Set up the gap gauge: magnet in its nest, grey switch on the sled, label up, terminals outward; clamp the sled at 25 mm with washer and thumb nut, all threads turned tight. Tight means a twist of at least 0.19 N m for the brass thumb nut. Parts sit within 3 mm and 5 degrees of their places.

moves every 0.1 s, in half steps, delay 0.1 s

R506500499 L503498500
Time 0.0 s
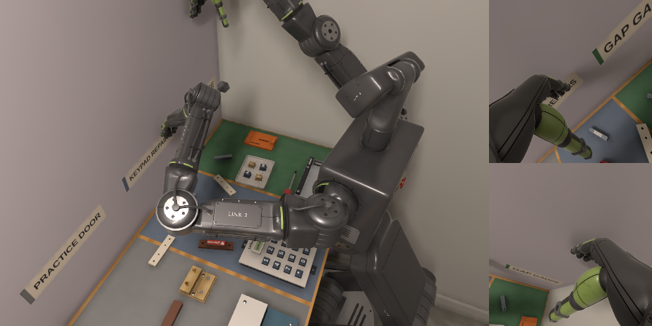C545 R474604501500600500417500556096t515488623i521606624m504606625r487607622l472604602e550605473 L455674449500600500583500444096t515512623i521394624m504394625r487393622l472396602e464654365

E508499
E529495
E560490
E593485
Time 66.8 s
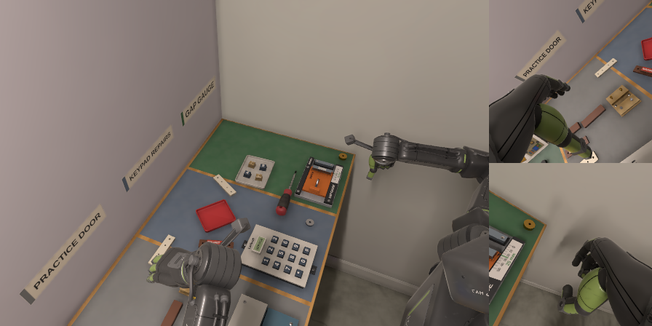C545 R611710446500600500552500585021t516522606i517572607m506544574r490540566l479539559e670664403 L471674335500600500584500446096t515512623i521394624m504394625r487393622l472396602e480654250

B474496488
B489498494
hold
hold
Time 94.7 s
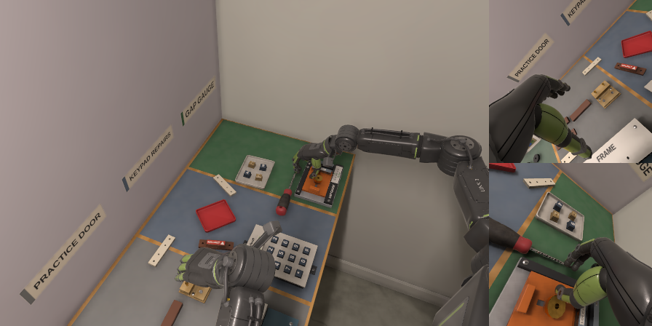C545 R556723461500600500415500552034t520524624i524573625m506573625r490540566l479539560e642659414 L482675335500600500582500442096t515512623i521394624m504394625r487393622l472396602e490654250

R545500465t496494501
R516498444t499491502
R481498446t502492501
R455498465t505496501
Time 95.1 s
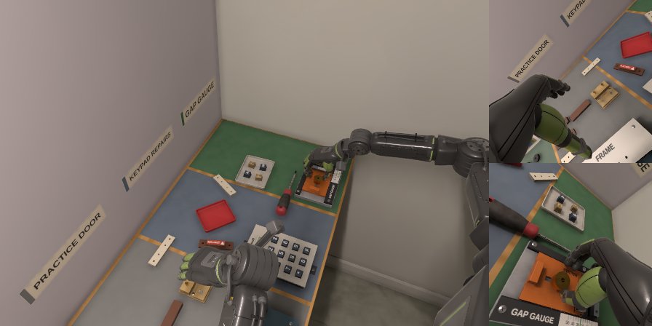C545 R563723455500600500415500553039t511519624i524573625m506573625r490540566l479539560e652660413 L483674335500600500582500442096t515512623i521394624m504394625r487393622l472396602e490654250

R448498496
R460498528t503505500e450496509 Le501500504
R490498545t501507500e469496504
R522496546t498507499
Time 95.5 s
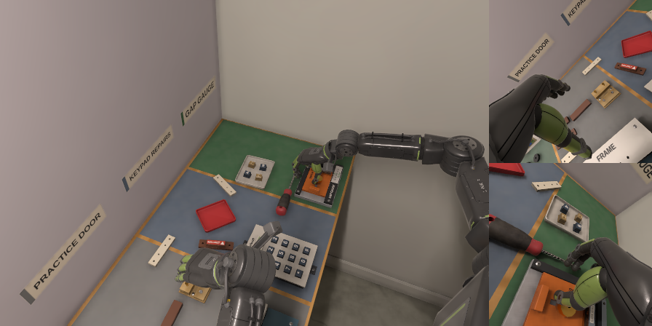C545 R553723456500600500415500552042t519516625i524573625m506573625r490540566l479539560e643659414 L482675335501600500582499443096t515512623i521394624m504394625r487393622l472396602e490654250

R549498524t496504499
R559500496t494499500
R546500466t494494501
R527502448t495486503
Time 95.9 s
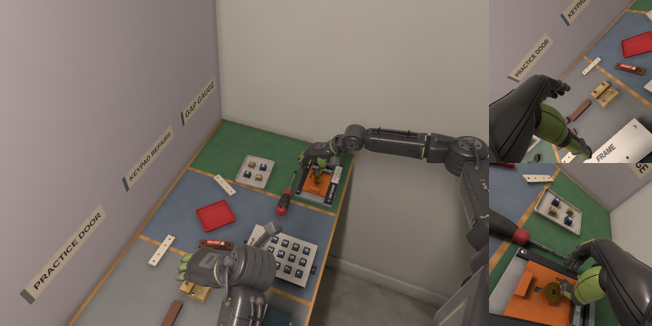C545 R561722460499600501415499553022t516536621i524573625m506573625r490540566l479539560e647659414 L482674335500600500582500442096t515512623i521394624m504394625r487393622l472396602e490654250

R515506454t499478504
Rt505473505
Rt507469505
Rt510469505
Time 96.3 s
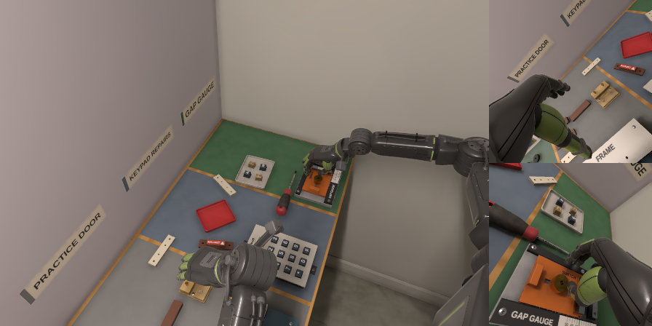C545 R563721456499600502415498552024t504534620i524573625m506573625r490540566l479539560e652659413 L483674335500600500582500442096t515512623i521394624m504394625r487393622l472396602e490654250

R505510485t513471504
R502496501t513488501
R499476508t503508500
R506476496t499514500
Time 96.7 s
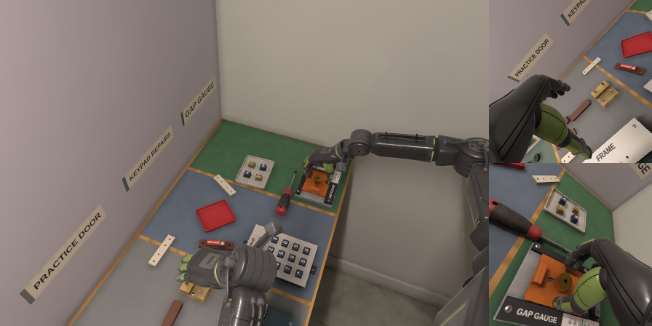C545 R563721455500600500415500552053t518505625i524573625m506573625r490540566l479539560e652659412 L483674335500600500582500442096t515512623i521394624m504394625r487393622l472396602e490654250

R512486479t497513500
R511506481
R506520489
R501518496
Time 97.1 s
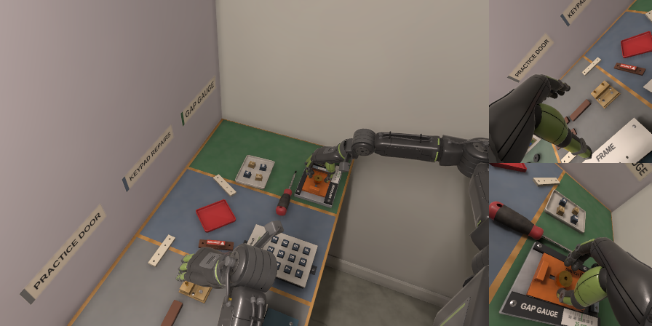C545 R565721453500600500415500552039t515519625i524573625m506573625r490540566l479539560e655659412 L483674335500600500582500442096t515512623i521394624m504394625r487393622l472396602e490654250

hold
hold
hold
R501496496500484500500
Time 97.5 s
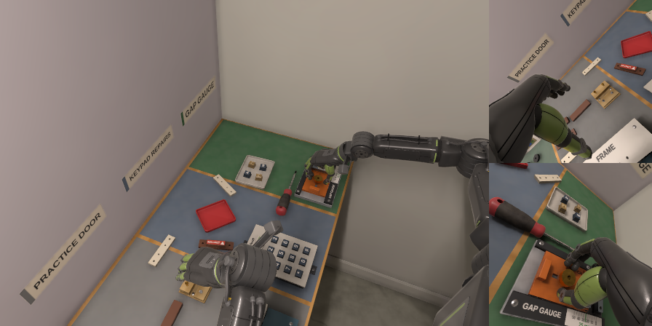C545 R564723453500600500415500552038t515520625i524573625m506573625r490540566l479539560e654660412 L482674335500600500582500442096t515512623i521394624m504394625r487393622l472396602e490654250

R501498496500468500500
R501498498500462500500
R500496500500462500500
R501498498500462500500
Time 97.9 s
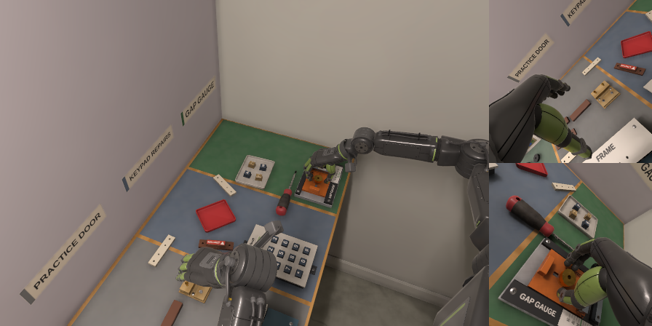C545 R565723453500600500405500532038t515520625i524573625m506573625r490540566l479539560e654660412 L483674335500600500582500442096t515512623i521394624m504394625r487393622l472396602e490654250

R501496498502462501500e483500507
R501498496502460501500
R499496497500460500500
R501498498500462500500
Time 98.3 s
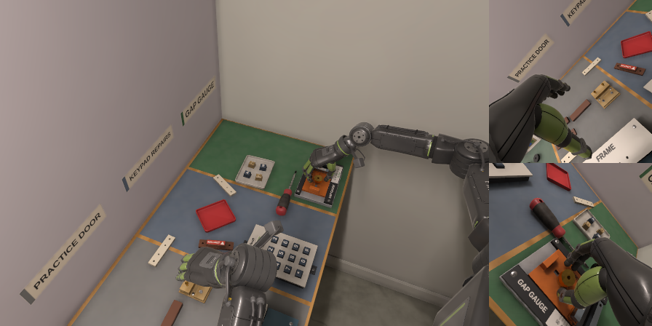C545 R565723453500600500400500504038t515520625i524573625m506573625r490540566l479539560e651661413 L483674335500600500582500442096t515512623i521394624m504394625r487393622l472396602e490654250

R501496498500464500500
R501498496500478500500
R501498496500492500500
hold
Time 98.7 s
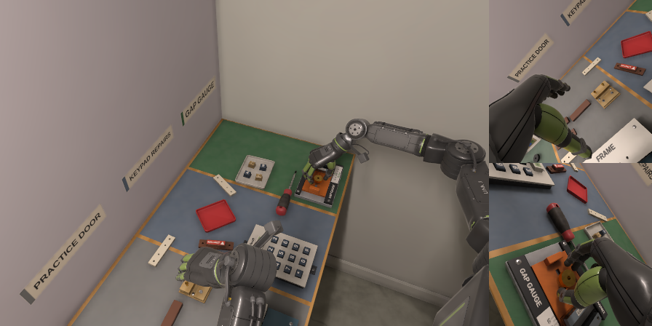C545 R564723453500600500401500484038t515520625i524573625m506573625r490540566l479539560e646663414 L482674335500600500582500442096t515512623i521394624m504394625r487393622l472396602e490654250

R501496498
Rt500506499i500495500m500495500
hold
R501498498t500505500i500495500
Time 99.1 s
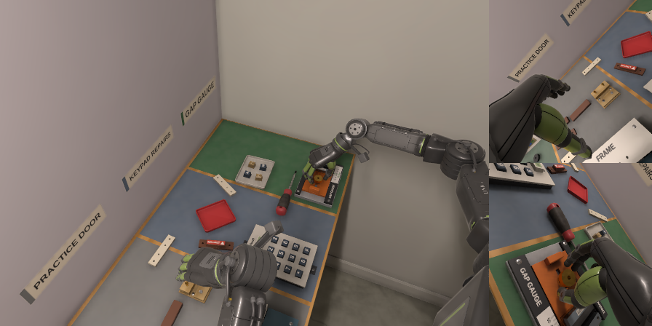C545 R564723453500600500401500483033t515522624i524570625m506571625r490540566l479539560e645663414 L483674335500600500582500442096t515512623i521394624m504394625r487393622l472396602e490654250

Rt500503500i500495500m500495500
Rt500503500i500495500
Rt500499500i500495500m500495500
Ri499500500m500495500
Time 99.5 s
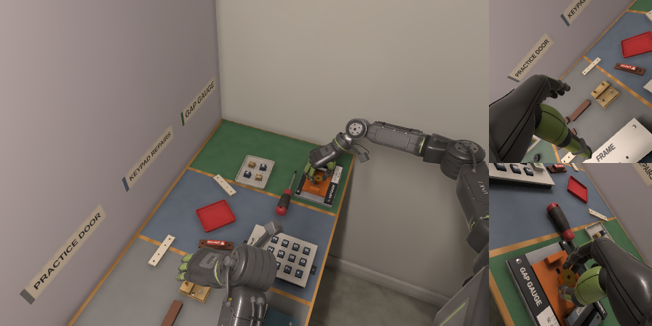C545 R565723453500600500401500484025t515525624i524565626m506566625r490540566l479539560e645663414 L483674335500600500582500442096t515512623i521394624m504394625r487393622l472396602e490654250

Rt500507499i499497499m500498499
Rt501519495i499492497m500494497r500501498l500501498
Rt502523493i499490497m500493496r500500497l501500497
Rm500492496r500500497l501500497
Rt502520494i498489497m500491497r500500497l501500497
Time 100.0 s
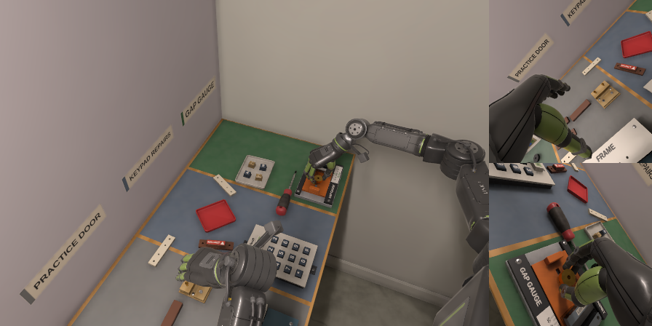C545 R565723453500600500401500484022t515527624i524564625m506564625r490540564l479539558e645663414 L483674335500600500582500442096t515512623i521394624m504394625r487393622l472396602e490654250

Rr500500497
Rt502520494r500500497l500500498
R501498496t503521493r500500497l500500498
hold
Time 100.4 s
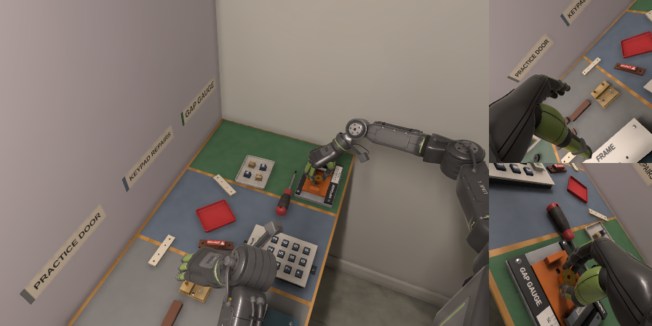C545 R565723453500600500401500484021t515527624i524564625m506564625r490540560l479539555e645663414 L483674335500600500582500442096t515512623i521394624m504394625r487393622l472396602e490654250

Rm499491496r500501497l500501498
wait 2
R499498496500508500500r499501499l500501499
R499498496502524501500t503522493i498488496m500490496
R501498496502536501500t504524492i498488496r499501499l500501499
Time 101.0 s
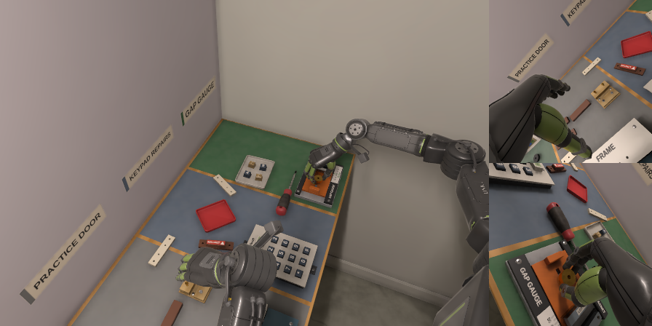C545 R565723453500600500401500486021t514528624i524564625m506564625r490541557l479540552e646663414 L483674335500600500582500442096t515512623i521394624m504394625r487393622l472396602e490654250

R501498498500540500500t505526491i498487496m500488495r500502499l500501499
R501498498500540500500t507528490i498486495m500486494
R500498500500540500500t509528490
R500498500500534500500
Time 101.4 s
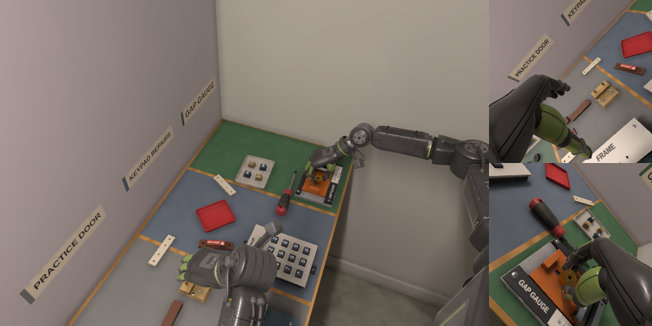C545 R565723452500600500401500513021t510528624i524562625m507565625r490543556l478542551e651661413 L483674335500600500582500442096t515512623i521394624m504394625r487393622l472396602e490654250

R500496500502524501500t511529490i497489496m498485494e504488499 Le500500500
R502496501502518501500
R502496501500516500500
R501496503500514500500t512529489
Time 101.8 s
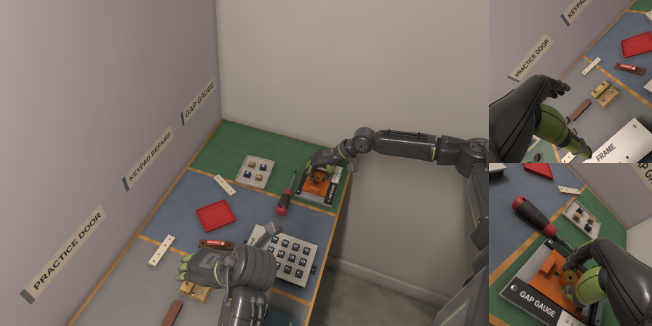C545 R564723452499600500405499531020t510528624i524561624m506565625r490543556l478542551e653659412 L483674335500600500582500442096t515512623i521394624m504394625r487393622l472396602e490654250

R501496503500514500500
R503496503500516500500
R503496503500516500500
R503496503501514498500t511528489
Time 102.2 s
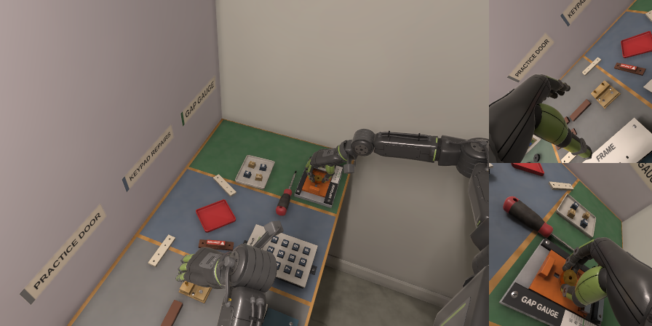C545 R564723452499600500409500541019t512529624i524561625m506565625r490543556l478542551e654659412 L483674335500600500582500442096t515512623i521394624m504394625r487393622l472396602e490654250

R503496503501514498500
R503496503502516501500
R504496501502516501500
R503496503500516500500
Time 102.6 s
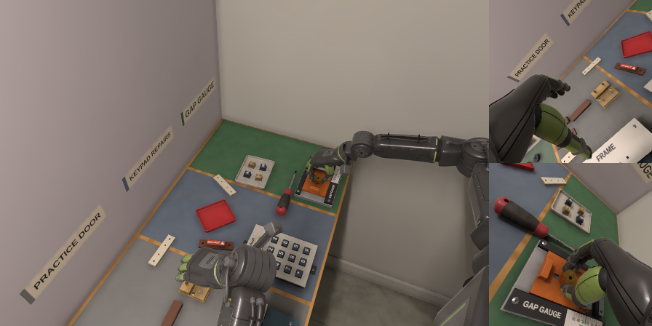C545 R564723452500600500413499549019t513529624i524561625m506565625r490543556l478542551e654659412 L482674335500600500582500442096t515512623i521394624m504394625r487393622l472396602e490654250

R503496503500516500500t511527490m499484493
R503496503501516498500
R503496503501516498500
R501498498500498500500
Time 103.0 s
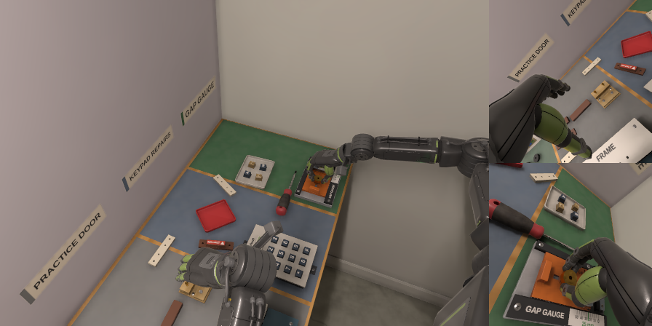C545 R564723452499600500418499557019t514529624i524561624m506565625r490543556l478542551e654659412 L482674335500600500582500442096t515512623i521394624m504394625r487393622l472396602e490654250

hold
hold
hold
hold
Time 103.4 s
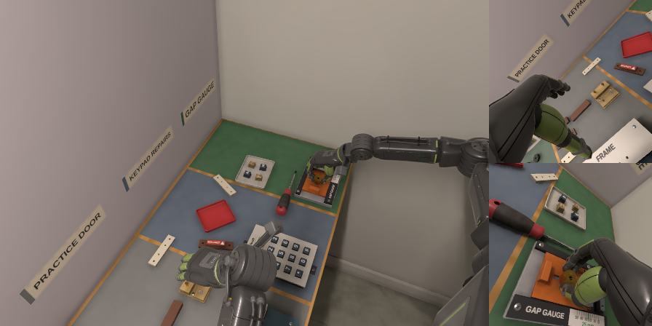C545 R564723452499600500417499556019t515529624i523561624m506565625r490543556l478542551e654659412 L483674335500600500582500442096t515512623i521394624m504394625r487393622l472396602e490654250

R503498499500494500500t509524492i499491497m499486494
R503498499500488500500t504510498i499496499m500494498
R503498499500484500500t500499500i500501500m500501500
R503496497500484500500t499497500i500503500m500503500
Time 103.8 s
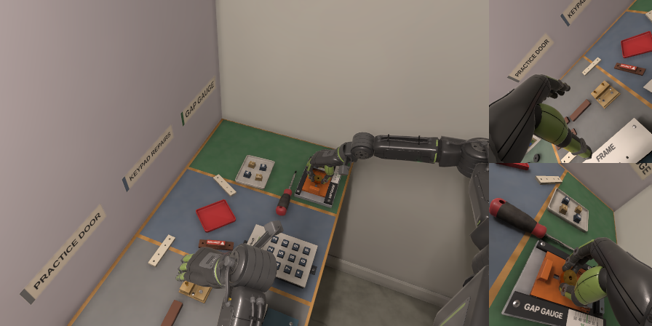C545 R564723452499600500414499551020t515528624i524561625m506565625r490543556l478542551e654659412 L483674335500600500582500442096t515512623i521394624m504394625r487393622l472396602e490654250

R503488497500490500500t500496500i500504500m500505500
R501478498t500486500i500515500m500514500r500499504l500499503
R499460497t500476500i501528500m500525500
R503444497t500468500i500536500m500532500r500498507l501498506
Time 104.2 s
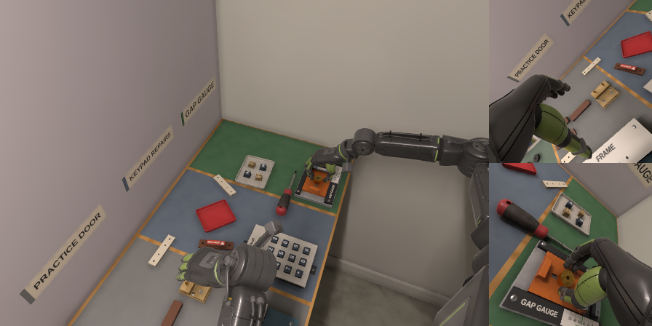C545 R564720452499600500411499545040t515519624i524572625m506576626r490542558l478541552e655659412 L483674335500600500582500442096t515512623i521394624m504394625r487393622l472396602e490654250

R517426495t500474499i499528499m500526500l500499503
R532416494t500484498i499514498r500501503l500500503
R543418494r500500502l500500502
R547430494r500500502
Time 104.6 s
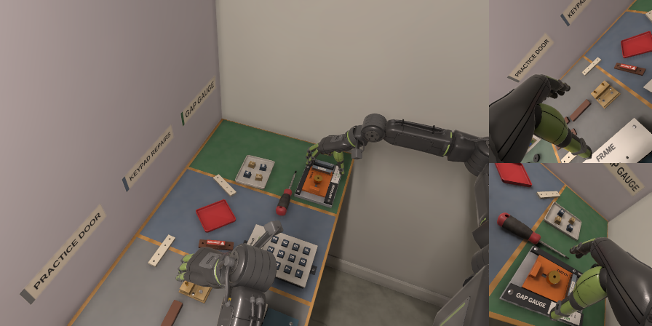C545 R569705452499600500411499545096t515489623i524605625m506606626r490542563l478540557e659657410 L483674335500600500582500442096t515512623i521394624m504394625r487393622l472396602e490654250

R538450495
R525466494r500499501l501500501
R510482495r500499501
hold
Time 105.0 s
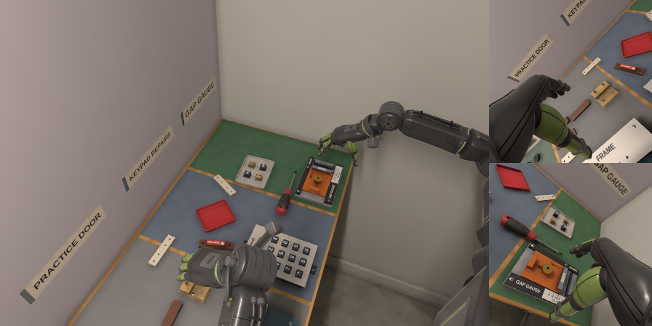C545 R576696451499600500411499545096t515488623i524605625m506607626r490541565l479540559e665657408 L483674335500600500582500442096t515512623i521394624m504394625r487393622l472396602e490654250

Rl500499501
hold
hold
hold
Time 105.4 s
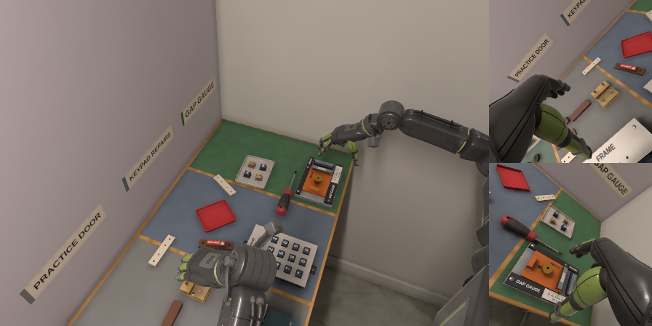C545 R576696451499600500411499545096t515488623i524605625m506607626r490540566l479539560e665657408 L483674335500600500582500442096t515512623i521394624m504394625r487393622l472396602e490654250

hold
hold
hold
hold
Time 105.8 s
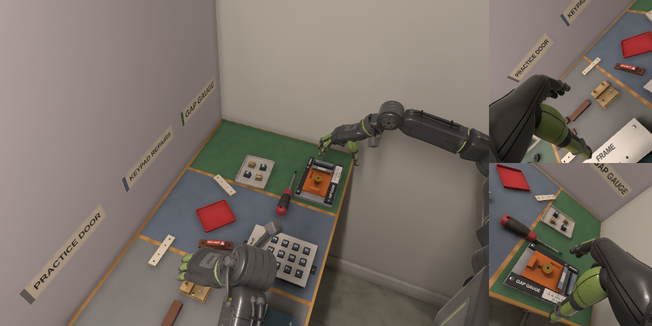C545 R576696451499600500411499545096t515487623i524605625m506607626r490540566l479539560e665657408 L483674335500600500582500442096t515512623i521394624m504394625r487393622l472396602e490654250

hold
hold
hold
hold
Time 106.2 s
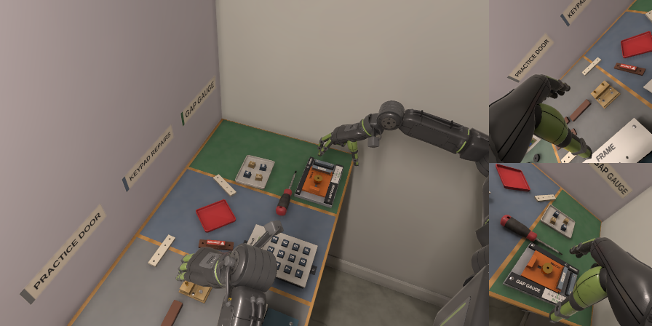C545 R576696451499600500411499545096t515488623i524605625m506607626r490540566l479539560e665657408 L483674335500600500582500442096t515512623i521394624m504394625r487393622l472396602e490654250

done
